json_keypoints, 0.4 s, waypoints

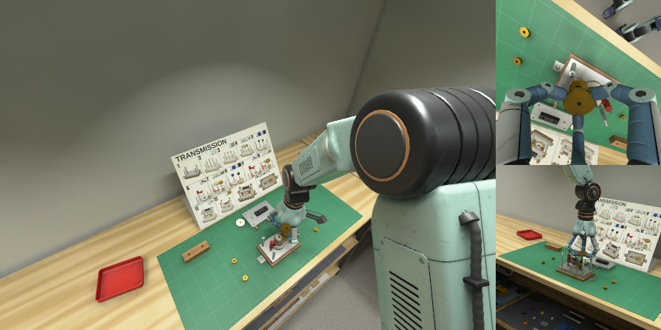R 433 25 87, 0 0 -100, -48 87 0, 38, tips 0 -26 132, 24 13 132, -24 14 132. Base. Camera 56 201 725, 75 -8 -66, -11 -99 0
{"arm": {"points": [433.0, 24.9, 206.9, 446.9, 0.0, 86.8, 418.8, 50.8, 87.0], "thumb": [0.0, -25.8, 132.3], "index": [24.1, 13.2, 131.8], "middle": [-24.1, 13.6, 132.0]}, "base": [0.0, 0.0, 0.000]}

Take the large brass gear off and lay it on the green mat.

{"arm": {"points": [466.6, 13.1, 224.8, 477.0, -5.4, 104.7, 455.9, 32.6, 104.9], "thumb": [0.0, -13.8, 126.3], "index": [7.0, 5.5, 121.9], "middle": [-6.1, 4.6, 121.1]}}
